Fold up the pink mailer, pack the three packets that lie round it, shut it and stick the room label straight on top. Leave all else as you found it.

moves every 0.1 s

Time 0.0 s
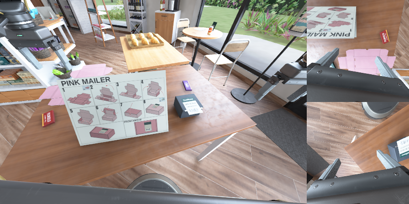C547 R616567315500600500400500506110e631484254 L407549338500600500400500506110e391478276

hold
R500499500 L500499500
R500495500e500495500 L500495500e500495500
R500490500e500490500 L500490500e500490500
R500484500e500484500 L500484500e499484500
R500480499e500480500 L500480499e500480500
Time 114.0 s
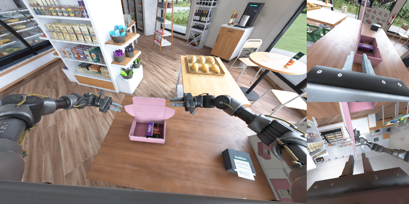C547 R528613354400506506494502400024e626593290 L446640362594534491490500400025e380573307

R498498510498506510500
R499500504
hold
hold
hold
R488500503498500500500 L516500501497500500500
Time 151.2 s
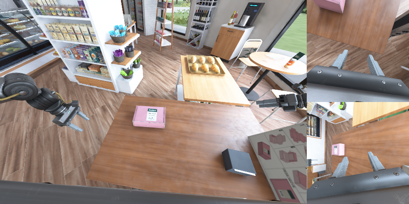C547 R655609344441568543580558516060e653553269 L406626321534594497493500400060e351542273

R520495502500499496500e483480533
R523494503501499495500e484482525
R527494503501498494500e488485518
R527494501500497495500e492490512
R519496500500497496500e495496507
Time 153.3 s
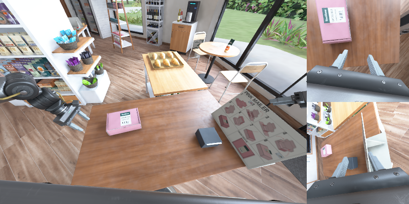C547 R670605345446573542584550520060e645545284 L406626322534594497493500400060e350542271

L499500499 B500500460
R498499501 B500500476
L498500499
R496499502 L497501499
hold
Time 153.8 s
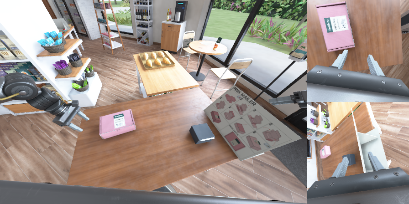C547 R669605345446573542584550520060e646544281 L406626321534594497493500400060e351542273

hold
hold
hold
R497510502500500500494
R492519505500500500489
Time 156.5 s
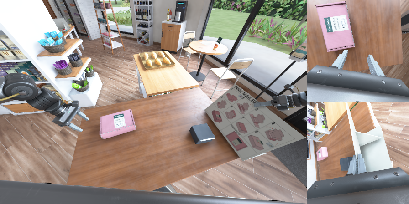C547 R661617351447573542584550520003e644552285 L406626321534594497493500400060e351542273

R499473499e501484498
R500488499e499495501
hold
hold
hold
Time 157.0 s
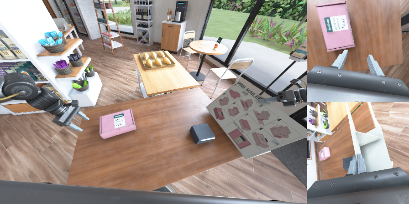C547 R661610352447573542584550520003e644548285 L406626321534594497493500400060e351542273

R487481500500495501500e505484492
R473465500500490501500e510470484
R460459499501487501500e512467478
R455467497501488500500
R451473496501488501500
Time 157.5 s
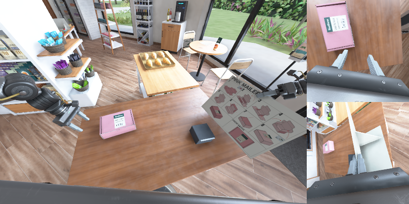C547 R650599352442573534581550531003e648537278 L406626321534594497493500400060e351542273

R449478494500487501500e508489484
R448481492500487502500e506490486
R447482490500487501500e504493490
R447484489500487501500
R446486488500487501500
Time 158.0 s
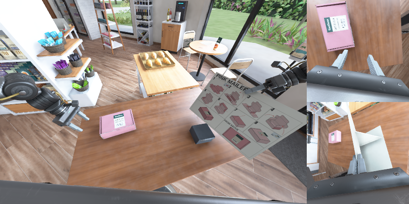C547 R625589348436574521573550547003e650533272 L406626321534594497493500400060e351542273

R446488487500487502500
R448490485500488501500
R448491484499487501500
R448492483499487501500
R446493482499487501500
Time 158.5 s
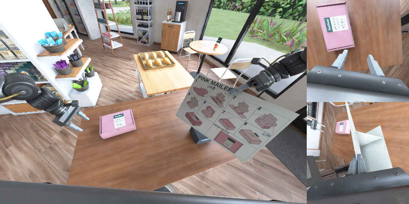C547 R598584342432573507560550562003e650533273 L406626321534594497493500400060e351542273

R446495482500487501500
R447497482500487501500
R449499482499487500500
R448500482499487500500
R448500483499487501500
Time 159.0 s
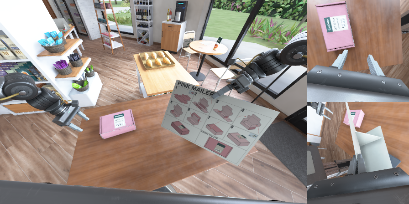C547 R569583332433573490544550575003e645533281 L406626321534594497493500400060e351542273

R447502483500487501500
R447504483500487500500
R448506484499488500500
R448507484499487501500e470499531
R448509486499487501500
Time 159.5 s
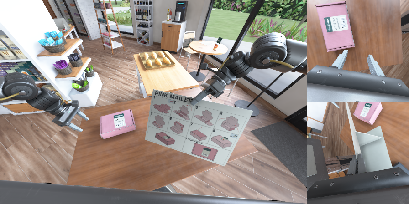C547 R546585324436573477528550582003e634534294 L406626321534594497493500400060e351542273

R449511487500487500500
R449513489499488500500
R449514491499488500500
R451517493499488500500
R451520495500487500500
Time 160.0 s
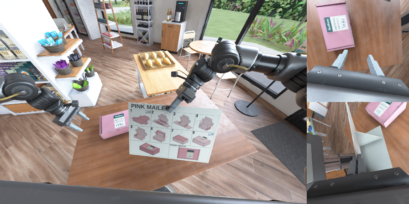C547 R518592319443573462507550586003e613536311 L406626321534594497493500400060e351542273

R453524498500487500500
R456528500500488500500
R463534503500488500500
R472539503500489500500
R484539503499493500500
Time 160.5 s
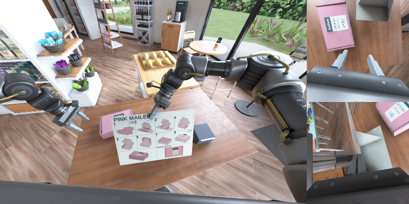C547 R498608319453573451488550586003e586542321 L406626321534594497493500400060e351542273

R495534501
R501525500
R503516499
R501508500
R500505499500500499540
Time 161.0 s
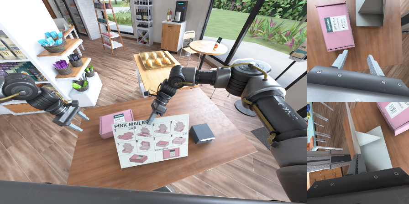C547 R496620319454573450486550586003e582549322 L406626321534594497493500400060e351542273

R499502500500500499540
R500501499500500499540
R501500500500500500527
hold
hold
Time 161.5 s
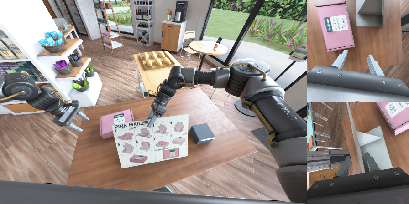C547 R496621319454573450486550586045e582549322 L406626321534594497493500400060e351542273

hold
hold
R511486508499500500508
R522473516499500500516
R531465519500500500500
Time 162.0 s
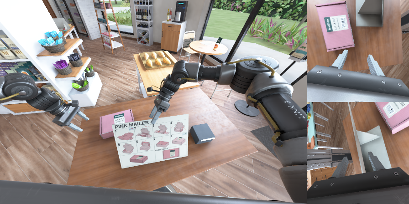C547 R502614323454573449486550585061e584545322 L406626321534594497493500400060e351542273

R535467513500500500508
R538468507
R540471503500500500508
R542474498
R543477493500500499508
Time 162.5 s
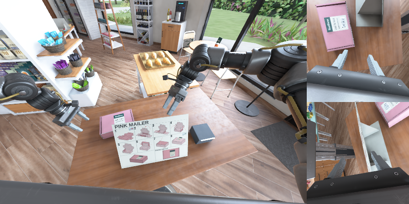C547 R521599326454573450487550586084e599533316 L406626321534594497493500400060e351542273

R544479489
R543481487499499499505
R536486488499499500500
R527491489
R516495493e513493491
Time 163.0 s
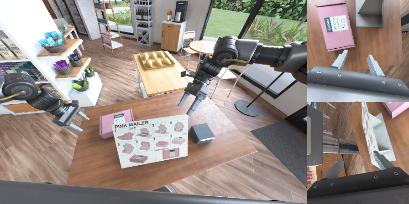C547 R539592320454573450487550585090e614527308 L406626321534594497493500400060e351542273

R509497496e506492494
R504498498e503496497
R501500499
hold
hold
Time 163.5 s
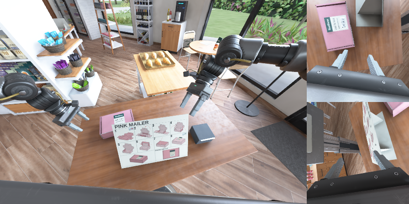C547 R540591319454573449486551585090e616525306 L406626321534594497493500400060e351542273

hold
hold
hold
hold
hold
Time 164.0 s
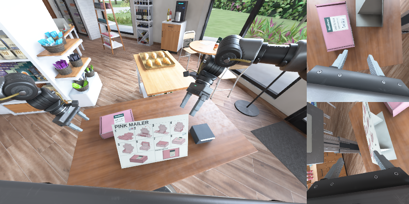C547 R540591319454573449486551585090e616525306 L406626321534594497493500400060e351542273

done
